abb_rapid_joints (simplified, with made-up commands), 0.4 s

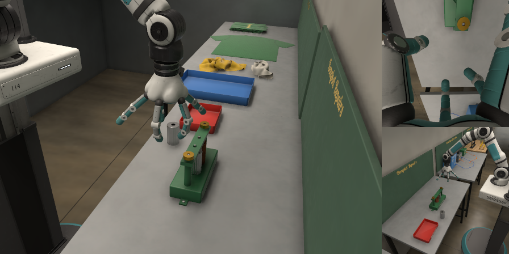R joints -4 28 106 0 47 52, 580 35 264, -1 0 -100, 67 -74 0, 83, tips 0 -56 147, 113 -37 129, 27 37 147, -27 37 147, -113 -37 129. Torso joints 855. Base. Camera 909 -592 676, -33 80 -50, 92 40 3
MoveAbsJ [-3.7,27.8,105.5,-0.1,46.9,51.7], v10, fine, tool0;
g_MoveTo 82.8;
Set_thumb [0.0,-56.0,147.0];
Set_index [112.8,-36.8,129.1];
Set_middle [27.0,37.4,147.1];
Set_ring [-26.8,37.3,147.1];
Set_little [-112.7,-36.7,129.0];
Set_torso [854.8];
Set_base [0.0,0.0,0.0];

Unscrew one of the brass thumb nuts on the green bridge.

MoveAbsJ [-7.1,34.1,100.8,0.1,45.1,99.7], v150, fine, tool0;
g_MoveTo 55.8;
Set_thumb [0.0,-39.5,146.5];
Set_index [112.8,-37.0,129.1];
Set_middle [18.8,26.5,146.6];
Set_ring [-19.8,27.3,147.1];
Set_little [-112.3,-36.1,129.6];
